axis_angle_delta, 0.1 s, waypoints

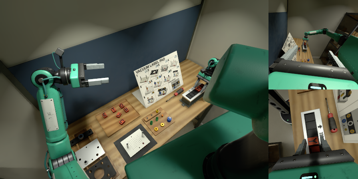R 508 -560 943, -10 45 -89, 98 20 -1, 50. L 519 103 1343, -13 -98 -16, -98 11 14, 110. Camera 78 161 1696, 62 -27 -73, -43 -90 -2

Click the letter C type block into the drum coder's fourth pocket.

right position: -0.1 0.0 0.5; rotation: 0.67 -0.74 -0.10 0.2
left position: -0.1 0.1 0.1; rotation: -0.38 -0.92 0.11 0.1
